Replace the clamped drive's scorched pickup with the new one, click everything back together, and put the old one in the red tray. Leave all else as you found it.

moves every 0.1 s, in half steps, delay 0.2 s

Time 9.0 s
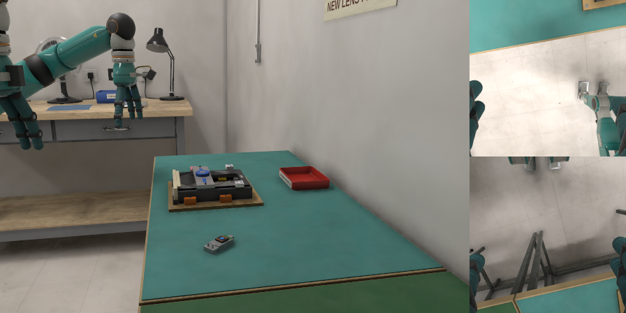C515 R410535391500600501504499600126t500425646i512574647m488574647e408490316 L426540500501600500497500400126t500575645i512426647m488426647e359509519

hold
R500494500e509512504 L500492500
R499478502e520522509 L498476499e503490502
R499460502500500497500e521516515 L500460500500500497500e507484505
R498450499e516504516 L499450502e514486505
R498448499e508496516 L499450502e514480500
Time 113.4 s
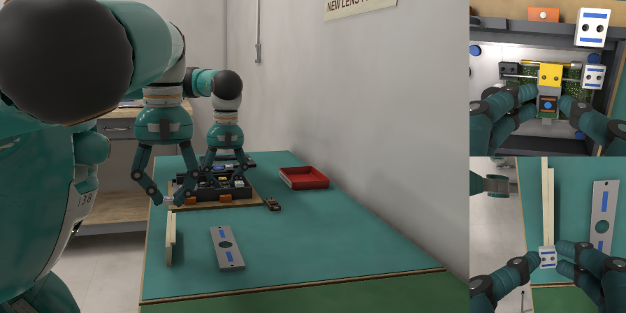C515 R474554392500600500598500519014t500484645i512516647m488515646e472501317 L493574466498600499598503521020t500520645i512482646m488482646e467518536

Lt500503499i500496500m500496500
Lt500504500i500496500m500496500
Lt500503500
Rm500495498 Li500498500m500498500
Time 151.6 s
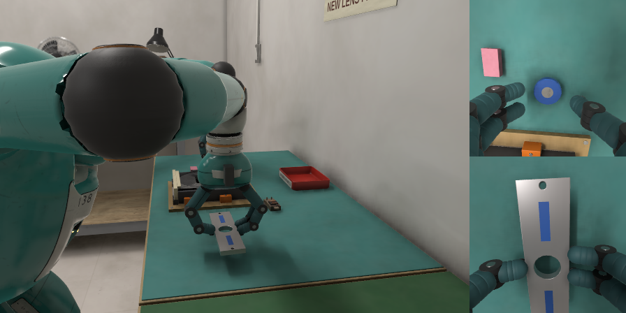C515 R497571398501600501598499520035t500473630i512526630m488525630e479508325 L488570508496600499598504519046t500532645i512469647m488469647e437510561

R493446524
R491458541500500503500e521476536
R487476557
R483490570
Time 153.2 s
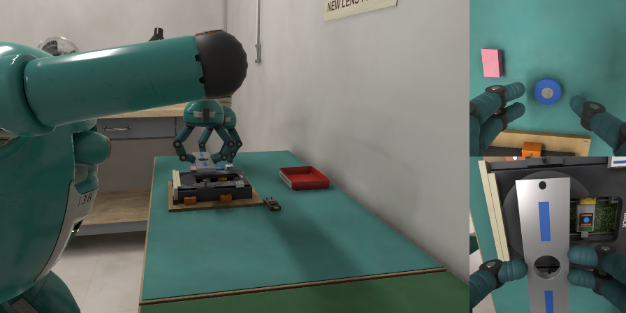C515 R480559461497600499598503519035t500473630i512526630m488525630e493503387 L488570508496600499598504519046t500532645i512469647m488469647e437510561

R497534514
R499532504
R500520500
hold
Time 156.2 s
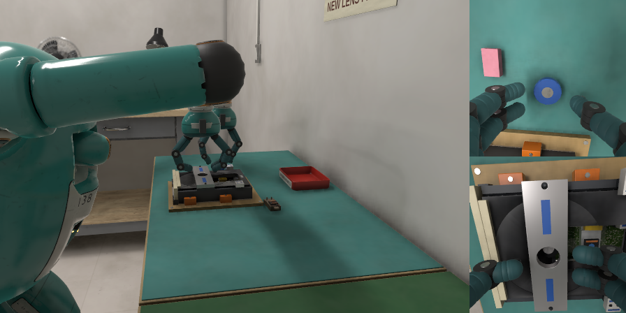C515 R479566465500600500598500519038t500471630i512527631m488526631e493506390 L488570508496600499598504519046t500532645i512469647m488469647e437510561

Rt500508500i500495500m500495500
Rt500497500i500499500m500499500
Rt500500497i500495498m500494498
Rt500500499i500498500m500498500
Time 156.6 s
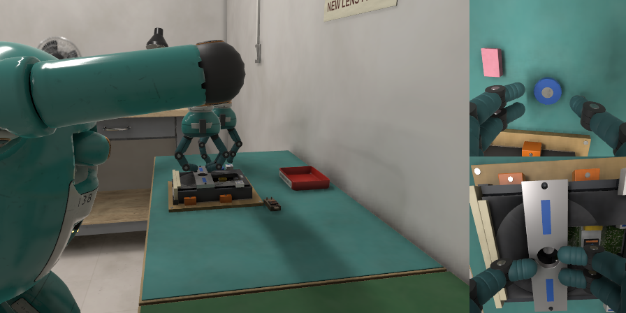C515 R479566465500600500598500519018t500482630i512517631m488517631e493506391 L488570508496600499598504519046t500532645i512469647m488469647e437510561

Rt500505497i500496498m500496498
Rt500513493i500490495m500490495
R500502500t500502500i500498500m500499500
R501510501t500498503i500504502m500504502
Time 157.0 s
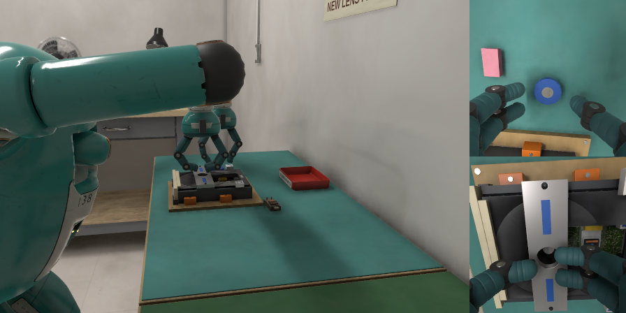C515 R479566465500600500598500519008t500486626i512511628m488511628e493506391 L488570508496600499598504519046t500532645i512469647m488469647e437510561

R501518501i500506503
R500522500
R500522500t500499501
R499528499m500501501
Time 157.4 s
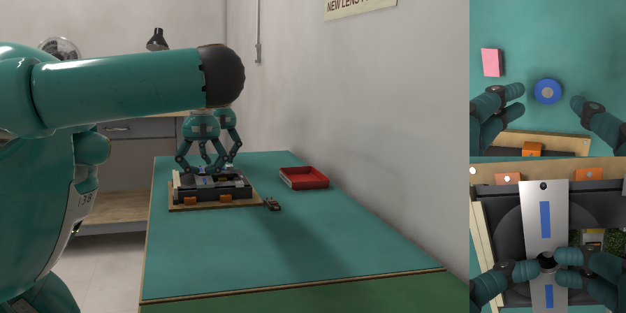C515 R480569465500600500598500519012t500485628i512514629m488514629e493507391 L488570508496600499598504519046t500532645i512469647m488469647e437510561

R499534499t500499502m500501502
R499534499t500499503i500501503
Rt500501502i500500502m500500502
Rt500506499i500496500m500496500
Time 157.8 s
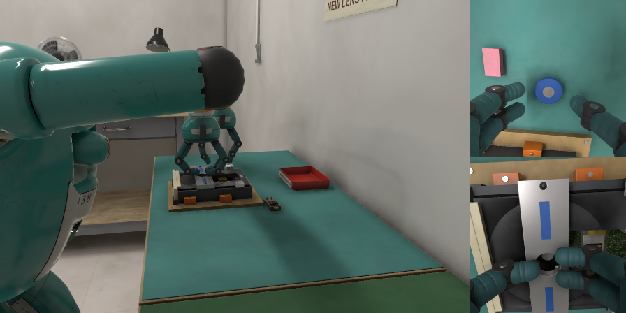C515 R480569465501600501598499519013t500484627i512514628m488515628e493508391 L487570508496600499598504519046t500532645i512469647m488469647e437510561

R501502501500500500500t500510496i500493498m500493498
R501500501t500510496i500492498m500492498
Ri500493498m500494498 L500498500
Rt500503500m500496499
Rt500501501i500498500m500498500 L500500500
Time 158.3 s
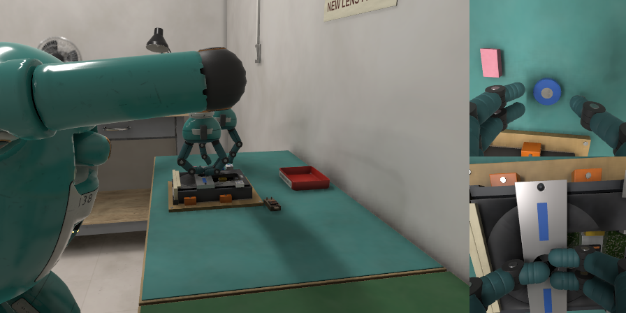C515 R480570465501600501598499519000t500494623i512507626m488507626e493508391 L488570508496600499598504519046t500532645i512469647m488469647e437510561

R500496500t500483508i500515505m500514505
R500490500499500501500t500481507i500517505m500517505
R499484499t500484504
R497484497i500507501m500507501
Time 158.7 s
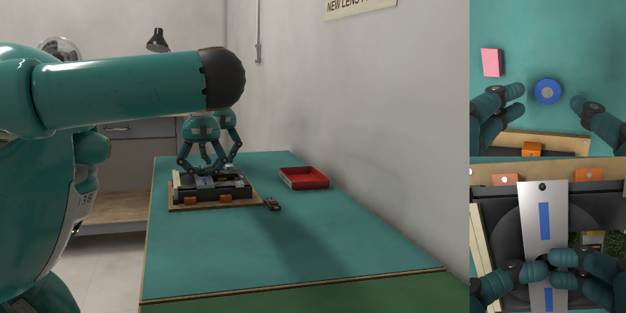C515 R480568465500600501598500519015t500483629i512516630m488516630e493508391 L488570508496600499598504519046t500532645i512469647m488469647e437510561

R497488497
hold
hold
hold
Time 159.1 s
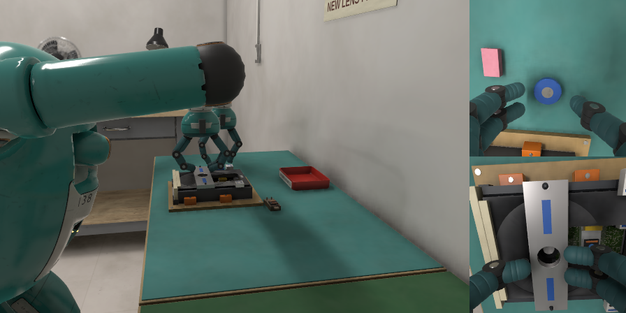C515 R479566465500600500598500519030t500476630i512523631m488523631e493506390 L488570508496600499598504519046t500532645i512469647m488469647e437510561

R500500500
R500492500 L500508500
R500478500 L500520500
R500464497 L500526500
R500454492 L501526501
R501456479 L500518500
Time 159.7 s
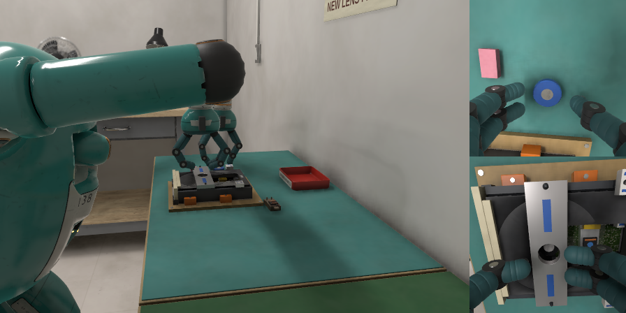C515 R479562465500600500598500519030t500476630i512523631m488523631e493504390 L488573508496600499598504519046t500532645i512469647m488469647e437512561

R499468463
R496478446 L500502500
R494484431
R495486418e501488421
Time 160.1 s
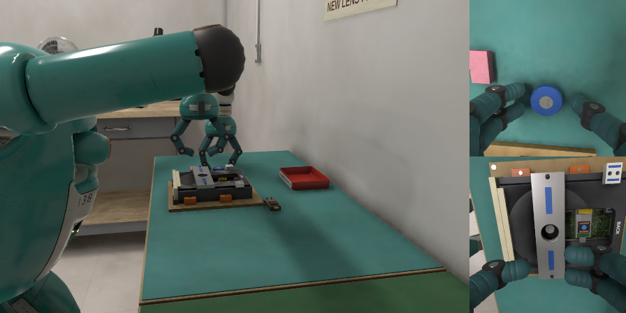C515 R479554459500600501598500519030t500476630i512523631m488523631e493500382 L488576508496600499598504519046t500532645i512469647m488469647e437513561

R497486408e495484412
R495486404
R495486401
R495484401
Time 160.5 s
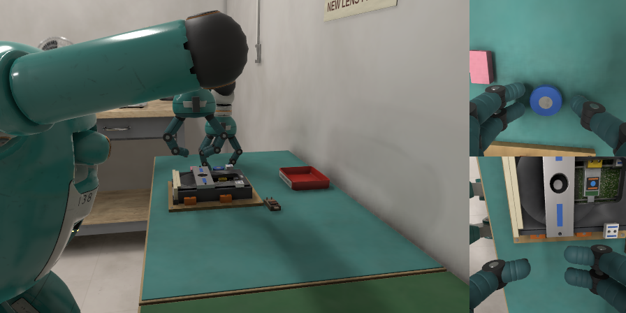C515 R479551440500600501598499519030t500476630i512523631m488523631e493498363 L488576508496600499598504519046t500532645i512469647m488469647e437513561

R495484401
R494484405
R494486414
R496488429
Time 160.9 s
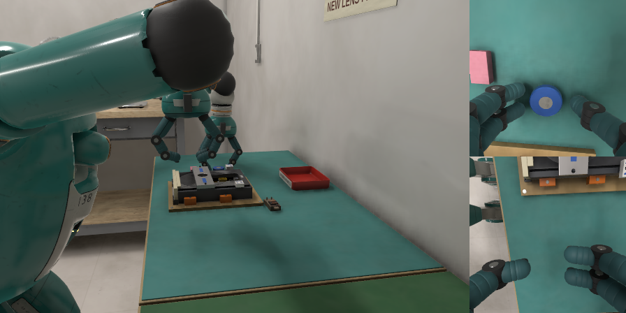C515 R478547418501600501598499519030t500476630i512523631m488523631e486497340 L488576508496600499598504519046t500532645i512469647m488469647e437512561

R498492451
R499496472
R500498489
R501500499497500500500
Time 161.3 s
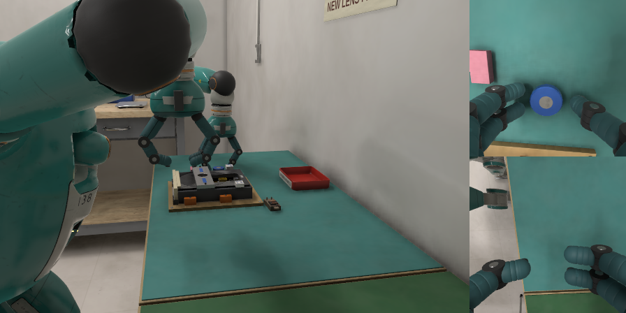C515 R477545404500600501598499519030t500476630i512523631m488523631e479496328 L488576508496600499598504519046t500532645i512469647m488469647e437512561

hold
hold
R500500500 Lt500492500i500509499m500509499
Lt500488500i500513499m500513499
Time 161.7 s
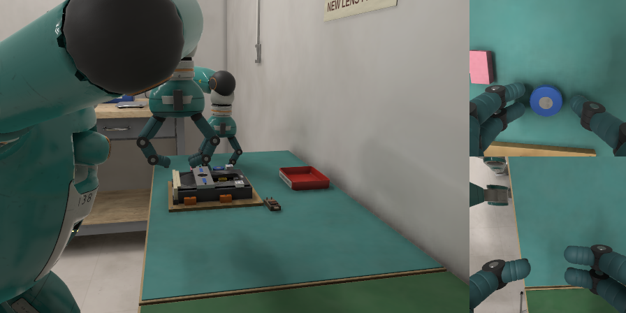C515 R477545403500600500598500519030t500476630i512523631m488523631e480496329 L488576508496600499598504519046t500532645i512469647m488469647e437512561

Lt500497500i500502500m500501500
Lt500496499i500504499m500503499
Lt500494498i500505499m500505499
Lt500491497i500508498m500508498
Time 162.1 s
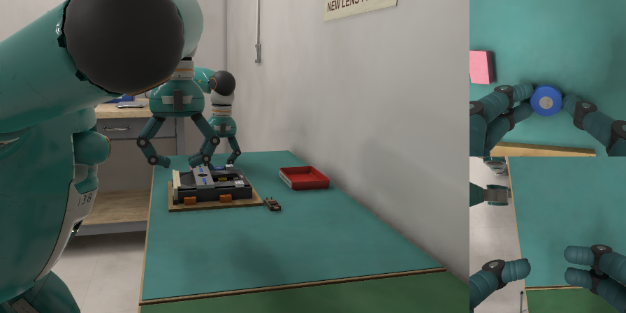C515 R477545403500600500598500519030t500476630i512523631m488523631e480496329 L488576508496600499598504519031t500524645i512476647m488476647e437512561

hold
Lt500493498m500506499
hold
hold
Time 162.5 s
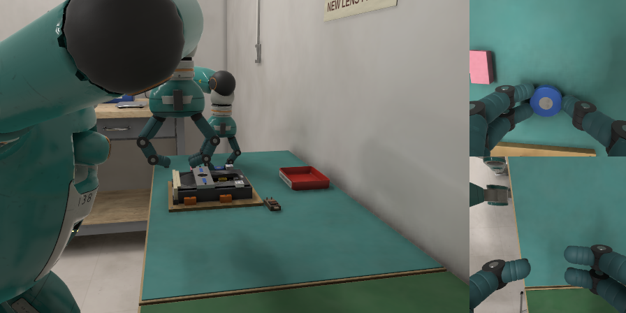C515 R477545403500600500598500519030t500476630i512523631m488523631e480496329 L488576508496600499598504519027t500522644i512479646m488478646e437512561

L500494500
L500484500
L500476500
L500474500
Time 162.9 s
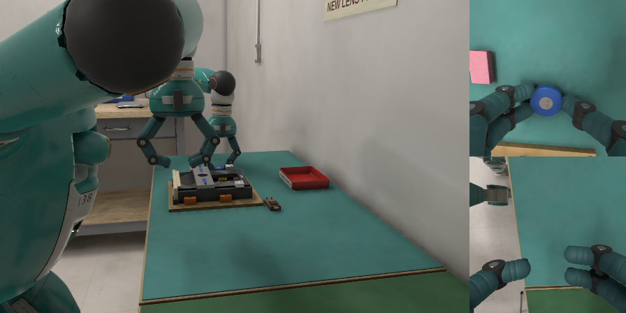C515 R477545403500600500598500519030t500476630i512523631m488523631e480496329 L488575508496600499598504519027t500522645i512479646m488478646e437512561

L500480500
hold
hold
L500500500
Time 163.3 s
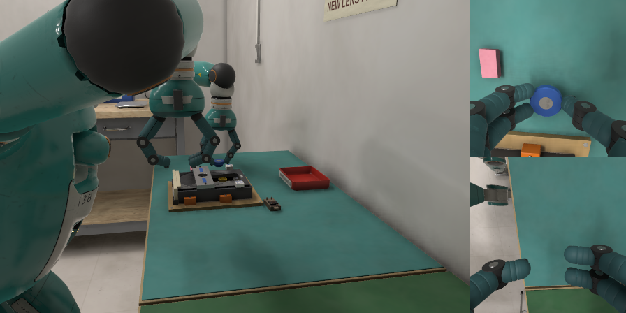C515 R477545403500600500598500519030t500476630i512523631m488523631e480496329 L488570508496600499598504519027t500522645i512479646m488478646e437510561

hold
L500490500
L500474500
L500460497
L500450489
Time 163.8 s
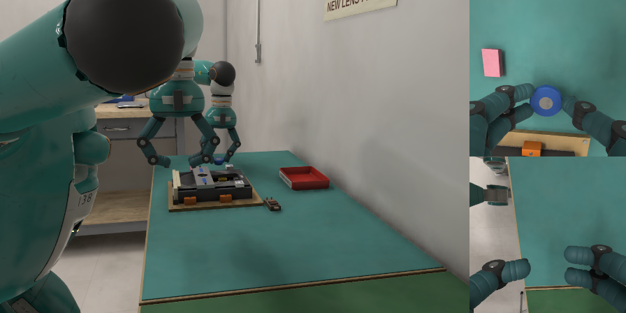C515 R477545403500600500598500519030t500476630i512523631m488523631e480496329 L488567508496600499598504519027t500522645i512479646m488478646e437509561

L497454475499500501500
L493470458
L490486438499500501500
L487496421499500501500
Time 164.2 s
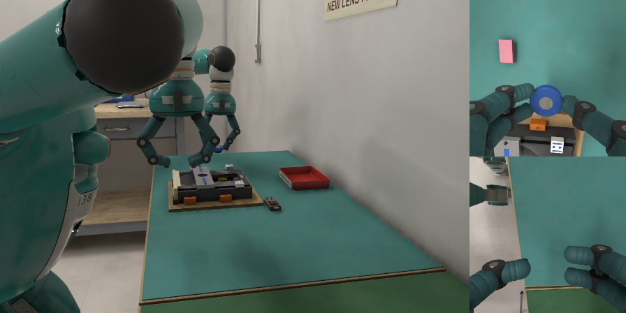C515 R477545403500600500598500519030t500476630i512523631m488523631e480496329 L487558503496600498598505519027t500522645i512479646m488478646e440507559

L484498407496500502500e556506462
L482500397e561502453
L484500399497500500500
L484500407497500500500
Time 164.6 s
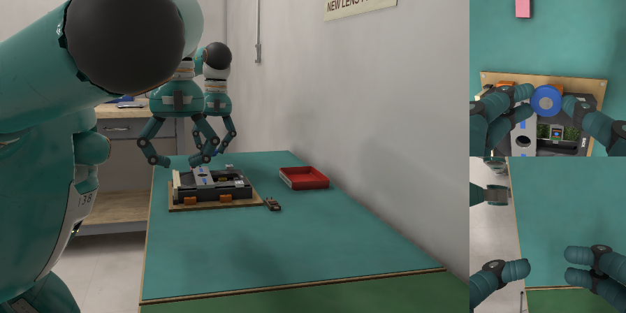C515 R477545403500600500598500519030t500476630i512523631m488523631e480496329 L484558483494600497598506519027t500522645i512479646m488478646e453508551

L487502424496500502500
L490504446
L495512468
L498522484
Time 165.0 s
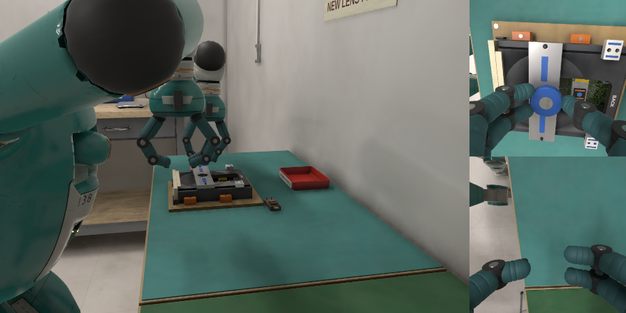C515 R477545403500600500598500519030t500476630i512523631m488523631e480496329 L481558466494600495598507519027t500522645i512479646m488478646e463510540

L498522496
hold
hold
hold
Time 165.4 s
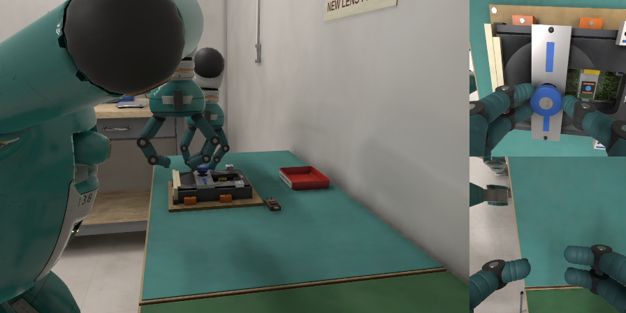C515 R477545403500600500598500519030t500476630i512523631m488523631e480496329 L481562464494600494598507519027t500522645i512479646m488478646e465512539

L500504500499500499500
L500508500497500497500
L500508500
L500508500499500499500
L500512500
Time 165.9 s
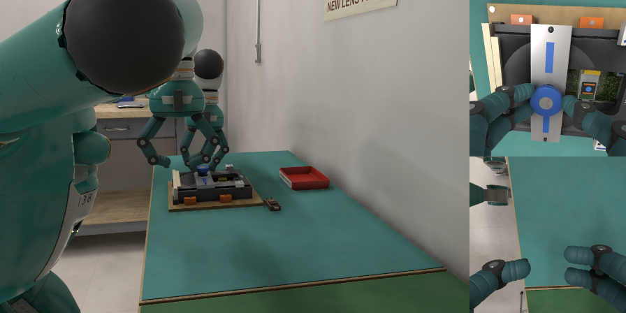C515 R477545403500600500598500519030t500476630i512523631m488523631e480496329 L481563464495600493598506519027t500522645i512479646m488478646e464513539

L501512501
L500508500
hold
hold
